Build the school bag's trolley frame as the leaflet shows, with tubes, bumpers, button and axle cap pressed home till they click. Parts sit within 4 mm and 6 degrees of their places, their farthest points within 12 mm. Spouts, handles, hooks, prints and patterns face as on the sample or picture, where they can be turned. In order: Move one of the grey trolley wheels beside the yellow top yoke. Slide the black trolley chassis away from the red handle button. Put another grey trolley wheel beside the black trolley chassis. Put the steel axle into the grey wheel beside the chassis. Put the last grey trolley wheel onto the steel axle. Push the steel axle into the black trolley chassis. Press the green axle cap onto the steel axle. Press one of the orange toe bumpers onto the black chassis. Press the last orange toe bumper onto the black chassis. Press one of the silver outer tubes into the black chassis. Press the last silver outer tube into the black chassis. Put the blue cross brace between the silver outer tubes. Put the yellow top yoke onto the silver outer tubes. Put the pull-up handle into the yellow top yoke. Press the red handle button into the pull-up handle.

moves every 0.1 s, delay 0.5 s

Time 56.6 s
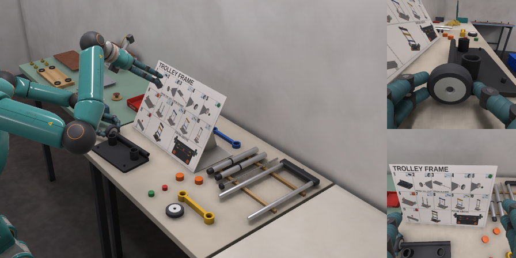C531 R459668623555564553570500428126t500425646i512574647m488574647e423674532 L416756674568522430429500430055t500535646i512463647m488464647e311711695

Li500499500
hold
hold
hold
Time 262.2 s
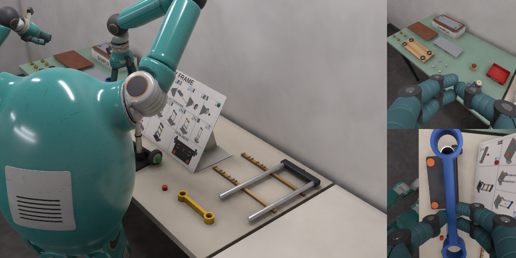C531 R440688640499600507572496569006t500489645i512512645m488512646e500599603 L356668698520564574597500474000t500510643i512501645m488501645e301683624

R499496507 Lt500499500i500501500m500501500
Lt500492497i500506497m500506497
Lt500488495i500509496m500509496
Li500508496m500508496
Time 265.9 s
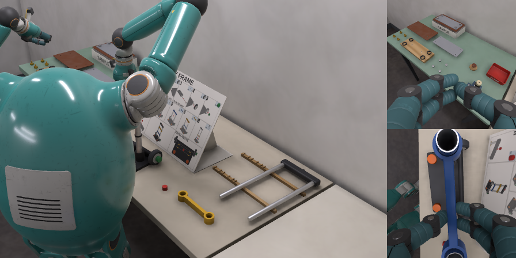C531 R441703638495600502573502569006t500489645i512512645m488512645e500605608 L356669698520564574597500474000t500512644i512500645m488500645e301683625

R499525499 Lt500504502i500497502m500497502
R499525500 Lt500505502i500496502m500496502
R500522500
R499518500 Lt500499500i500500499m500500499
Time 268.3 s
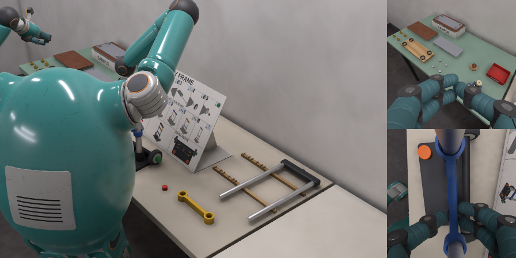C531 R441725638495600503572502569016t500484644i512517645m488517646e494616618 L356668698520564574597500474000t500512644i512500645m488500645e301683624

R500476501e503487490 Lt500499499i500501499m500501499
R500476501 Lt500505502i500496502m500496502
R500475501
R500477500
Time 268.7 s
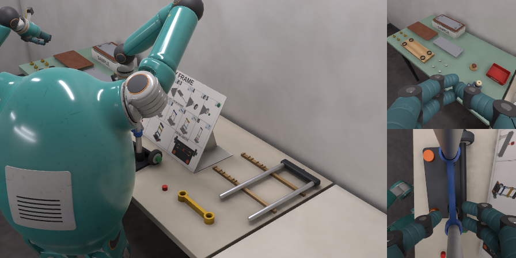C531 R441714638495600503572502569026t500478645i512521646m488521646e497611613 L356668698520564574597500474000t500509643i512502644m488502644e301683624

R500476500i500501500 Lt500498499i500502499m500502499
R500477500 Lt500491496i500507497m500507497
R500480500 Lt500488494i500509495m500509495
R500490500 Lt500491496i500507496m500507496
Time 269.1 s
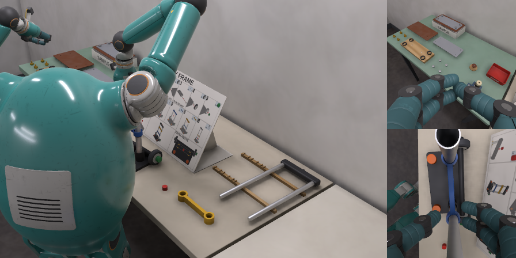C531 R441703638495600503572502569026t500478645i512521646m488521647e499605609 L356668698520564574597500474000t500511644i512500645m488500645e301683625

Lt500499499i500501499m500501499
Lt500505502i500496502m500496502
R500500500
hold
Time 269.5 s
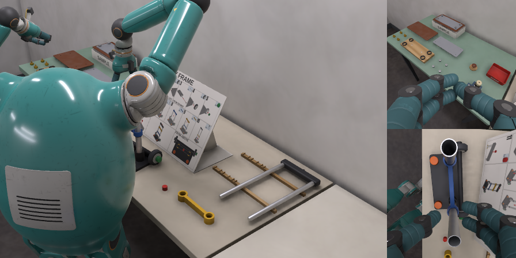C531 R441693638495600503572502569027t500478645i512522647m488521647e502602604 L356668698520564574597500474000t500510643i512501645m488501645e301683625

Re507512505 Lt500498499i500501499m500501499
Re514522509 Lt500491497i500507497m500507497
R500501501e515527511 Lt500488494i500509495m500509495
Re514529511 Lt500490496
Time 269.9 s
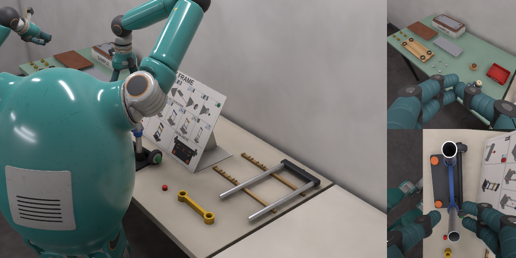C531 R441691638495600503572502569027t500478645i512522647m488521647e502601603 L356668698520564574597500474000t500511643i512500645m488500645e301683625

Re513529510 Lt500496498i500504498m500504498
R499500500e511530510 Lt500503501i500498501m500498501
Re510531510 Lt500505502i500496502m500496502
Re508530509
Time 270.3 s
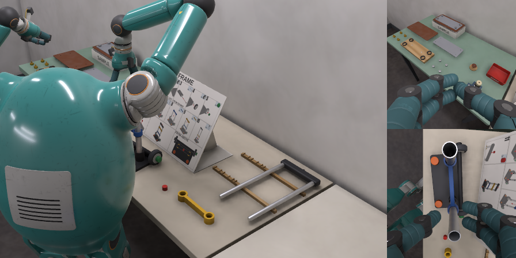C531 R441691638495600503572502569027t500478645i512522647m488521647e505605605 L356668698520564574597500474000t500510643i512501644m488501644e301683624

R499501500e506532509 Lt500502501i500498501m500498501
Re505533509 Lt500495498i500504498m500504498
R499499500500500501500e503533508 Lt500488495i500509496m500509496
Re502528507 Li500509495m500509495
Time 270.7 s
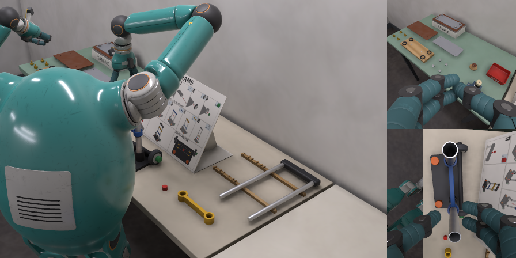C531 R441691638495600503572502569027t500478645i512522647m488521647e511618610 L356669698520564574597500474000t500511643i512501644m488501644e301683624

Lt500494498i500505498m500505498
Lt500502500i500499500m500499500
Lt500505502i500496502m500496502
Li500497501m500497501
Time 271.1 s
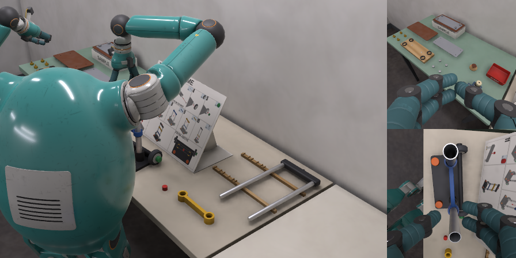C531 R441691638495600503572502569027t500478645i512522647m488521647e514632614 L356668698520564574597500474000t500511643i512500645m488500645e301683624

Rt500499500m500501500 Lt500503501
R505501502t500498500i500502500m500502500 Lt500495498i500503498m500503498
R512503504501499500500 Lt500489495i500508496m500508496
R516504506501498501500 Lt500488495i500509496m500509496
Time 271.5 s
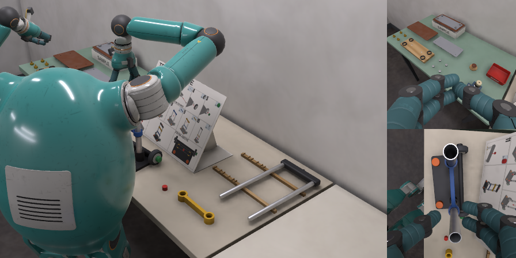C531 R441691638495600503572502569027t500478645i512522647m488521647e514639615 L356668698520564574597500474000t500510643i512501644m488501644e301683625

R516504507501497501500 Lt500491496
R512503505 Lt500498499i500501499m500501499
Lt500505502i500496502m500496502
hold
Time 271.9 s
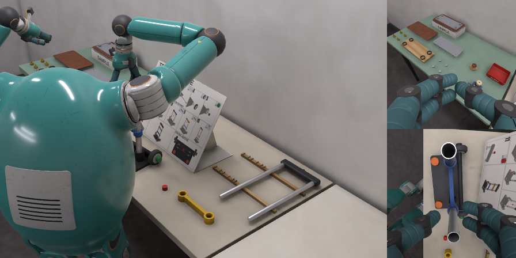C531 R442691639495600503572502569029t500476645i512522647m488522647e515639615 L356668698520564574597500474000t500511644i512500645m488500645e301683624

hold
Lt500499499i500501499m500501499
Lt500492497i500506497m500506497 B500500497
Lt500488494i500509495m500509495 B500500488
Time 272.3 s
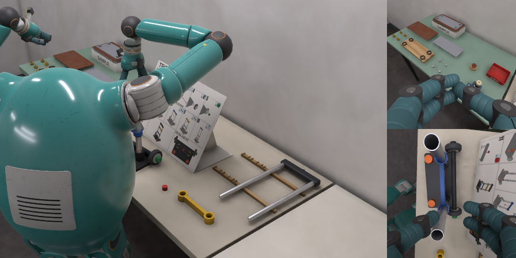C531 R448693641494600504570502572031t500476645i512524647m488523647e520641612 L356668698520564574597500474000t500510643i512502644m488502644e301683624

B499500476
Lt500495498i500504498m500504498 B499500464
Lt500502501i500499501m500499501 B499501454
Lt500505502i500497502m500497502 B499501445
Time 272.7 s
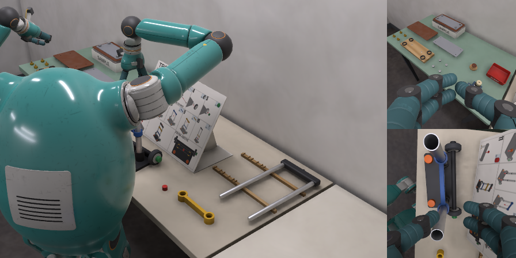C531 R448693641494600504570502571031t500476645i512524647m488523647e520641611 L356668698520564574597500474000t500513644i512499645m488499645e301683624

B498500437
B498500431
Lt500499499i500501499m500501499 B498501427
Lt500492497i500506497m500506497 B498501425
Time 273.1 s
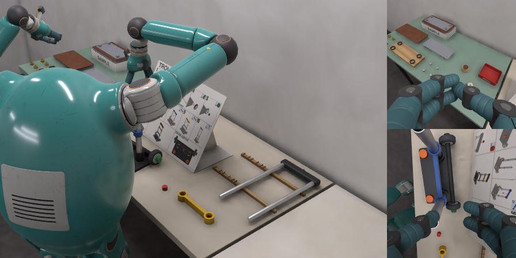C531 R455693637494600504576502565031t500476645i512524647m488523647e524641604 L369668702526564572594500466000t500509643i512502644m488502644e306683631

Lt500488495i500509495m500509495 B498501423
B499501425
Lt500498499i500502499m500502499 B499501429
Lt500505502i500496502m500496502 B498500435
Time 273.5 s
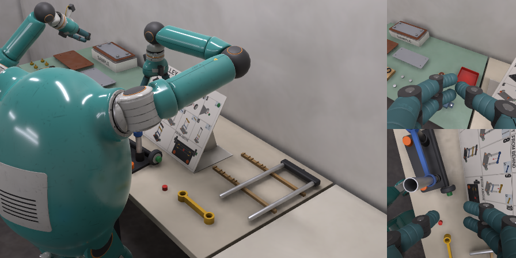C531 R471693625495600506587502549031t500476645i512524647m488523647e531641581 L399668706540564565585500448000t500513644i512499646m488499646e322683649

B498500441
Li500497501m500497501 B499500450
Lt500499499i500501499m500501499 B499501460
Lt500492497i500506497m500506497 B499501470
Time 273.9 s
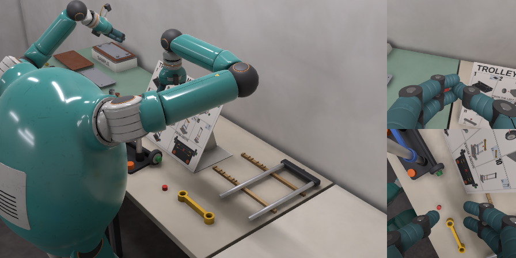C531 R485693609496600507596502527031t500476645i512524647m488523647e533641551 L434668704554565554571500430000t500509643i512502644m488502644e346683666

Lt500488494i500509495m500509495 B500500482
R500500500 Li500508496m500508496 B500500494
Lt500495498i500504498m500504498
Lt500502501i500499501m500499501
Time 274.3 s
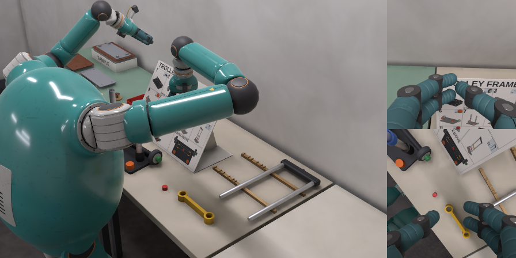C531 R494693594498600507599502511031t500476645i512524647m488523647e531641528 L459668697562564544558500419000t500513644i512499645m488499645e368683675

Lt500505502i500496502m500496502
hold
Li500498501m500498501
Lt500496498i500503498m500503498
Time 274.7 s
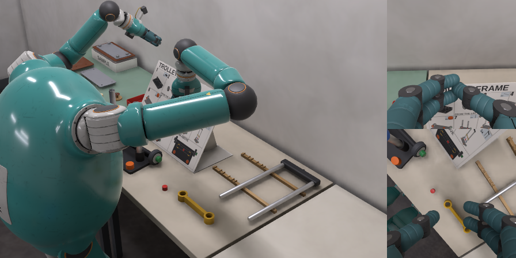C531 R496693590498600507600502506031t500476645i512524647m488523647e529641520 L466668694564564541554500416000t500509642i512502644m488502644e375683677

Lt500489495i500508496m500508496
Lt500488495i500509496m500509496
Lt500491496
R501502498500499500500 Lt500499500i500502500m500502500
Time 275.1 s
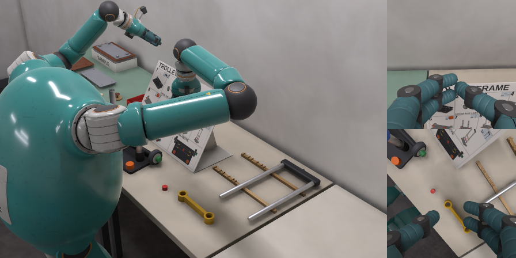C531 R495693590498600507600502506031t500476645i512524647m488523647e529641520 L465668694564564541554500416000t500513644i512499645m488499645e375683677

R504511492502495501500 Lt500505502i500496501m500496501
R507521485504491501500
R510530478505488502500 Li500497501m500497501
R510536475506486502500 Lt500499500i500501500m500501500
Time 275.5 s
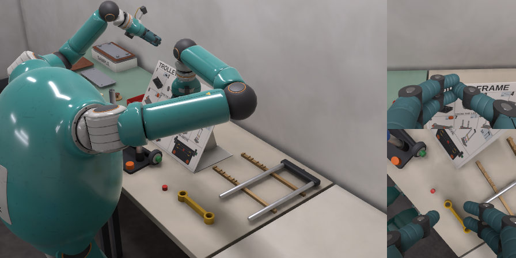C531 R495693590498600507600502506031t500476645i512524647m488523647e529641520 L465668694564564541554500416000t500509642i512502644m488502644e375683677

R508540475507485502500 Lt500492497i500506498m500506498
R505541476507485502500 Lt500488494i500510495m500510495
R504541476507484502500 Lt500490495i500508496m500508496
R503540475506484502500 Lt500495498i500504498m500504498
